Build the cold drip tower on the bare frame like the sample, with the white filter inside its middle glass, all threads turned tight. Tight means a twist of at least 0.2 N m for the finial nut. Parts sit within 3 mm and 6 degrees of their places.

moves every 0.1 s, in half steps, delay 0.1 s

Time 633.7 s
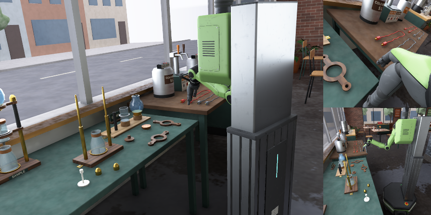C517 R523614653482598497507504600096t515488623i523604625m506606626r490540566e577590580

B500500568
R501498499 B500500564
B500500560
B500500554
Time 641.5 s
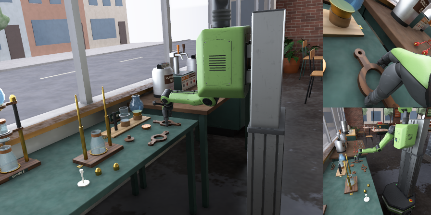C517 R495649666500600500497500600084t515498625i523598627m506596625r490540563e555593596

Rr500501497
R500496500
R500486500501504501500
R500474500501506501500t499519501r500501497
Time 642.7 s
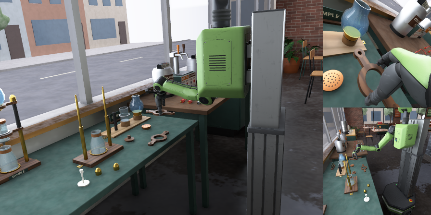C517 R485627659501600500492500600084t515498625i524597627m506596625r490542556e550591597

R442432453500476500500
R444432452500474500500
R445430450500474500500
R447430452499476501500
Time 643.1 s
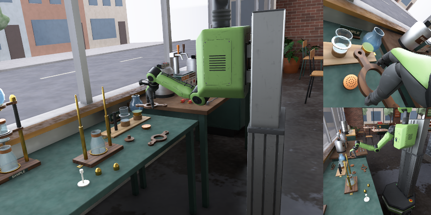C517 R471610647501600500470500596084t515498625i524597627m506596625r490542556e539590594

R448430450499476501500
R448432450499474501500
R448432447499474501500
R446432446499474501500
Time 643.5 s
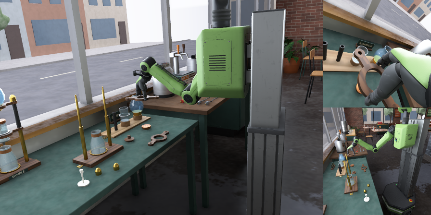C517 R460595637501600500453500588084t515498625i524597627m506596625r490542556e527586591

R448432445499474501500
R448434445499474501500
R447436442499472501500
R449440440499472501500
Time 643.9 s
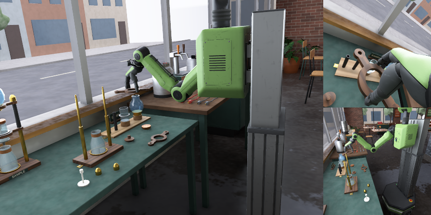C517 R448580625499600499436500577084t515498625i524597627m506596625r490542556e513580587

R447442439499472501500
R447444436499472501500
R446448432499470501500
R445454429499470501500
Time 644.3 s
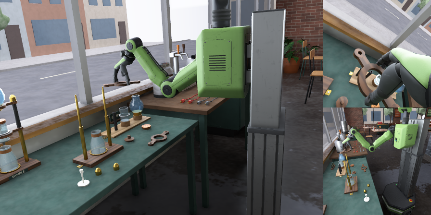C517 R437567612499600498421500561084t515498625i524597627m506596625r490542556e501572580

R447458425499470501500
R446462422500468500500
R448470421500468500500
R449476416501468501500
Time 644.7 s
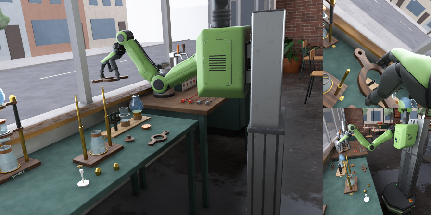C517 R426559598499600498410501543084t515498625i524597627m506596625r490542556e493566573

R452484413501468501500
R452492413503468500500
R458500419503470500500
R465506425503474500500
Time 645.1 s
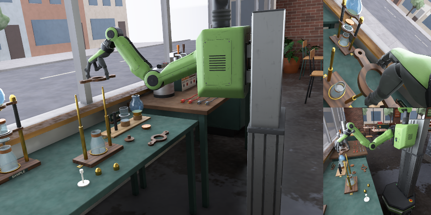C517 R415556580500600499402500520084t515498625i524597627m506596625r490542556e487560562

R473516440501478501500
R482524457501484501500
R492526476
R497522492499498501500
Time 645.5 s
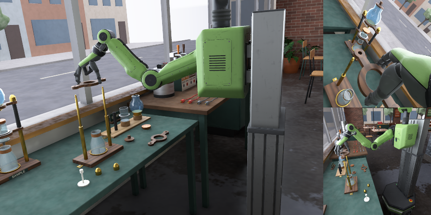C517 R409559567500600501400500503084t515498625i524597627m506596625r490542556e485559554

R501514499
hold
R499498499500498500500
R499498499
